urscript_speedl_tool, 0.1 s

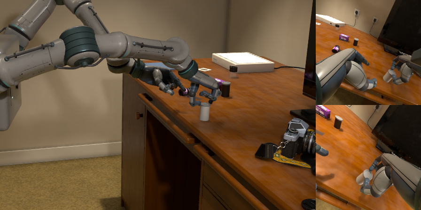R 167 478 1620, 6 100 7, 95 -8 30, 8, tips 18 27 104, 18 68 105, 7 33 70, -8 29 64, -17 31 57. L 77 449 1703, 64 53 -56, -66 0 -75, 26, tips 15 -17 122, 16 -79 123, 6 -36 86, -8 -32 78, -18 -32 71. Camera 525, 1 28 96, 100 -3 0

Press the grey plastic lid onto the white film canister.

speedl(in_tool([0.000, 0.000, 0.000, 0.00, 0.00, 0.00]), a=5) # right
rq_move(234) # right
set_thumb([0.000, -0.030, 0.010]) # right
set_index([-0.010, 0.040, 0.010]) # right
set_middle([0.000, 0.000, 0.000]) # right
set_ring([0.006, -0.004, 0.025]) # right
set_little([-0.010, 0.000, 0.010]) # right
speedl(in_tool([0.000, 0.000, 0.000, 0.00, 0.00, 0.00]), a=5) # left
rq_move(185) # left
set_thumb([0.000, 0.000, 0.000]) # left
set_index([0.000, 0.000, 0.000]) # left
set_middle([0.000, 0.000, 0.000]) # left
set_ring([0.000, 0.000, 0.000]) # left
set_little([0.000, 0.000, 0.000]) # left
